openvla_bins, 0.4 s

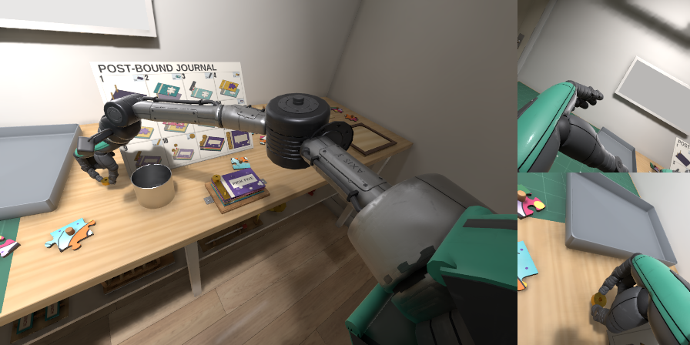R -387 16 512, -13 76 64, -98 -17 0, 7, tips 15 32 124, 15 63 125, 6 43 64, -10 41 57, -22 42 52. L -487 137 -32, 14 -51 85, 82 54 19, 96, tips 15 12 123, 21 -106 124, 4 -106 125, -13 -107 122, -28 -104 102. Base. Head -37 29. Camera 440, 15 -75 -64

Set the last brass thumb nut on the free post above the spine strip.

167 90 95 129 126 126 0 128 128 128 128 128 128 128 129 128 127 129 127 128 128 128 128 128 128 128 128 128 255 128 128 128 128 128 128 128 128 128 128 128 128 128 128 128 128 128 128 128 128
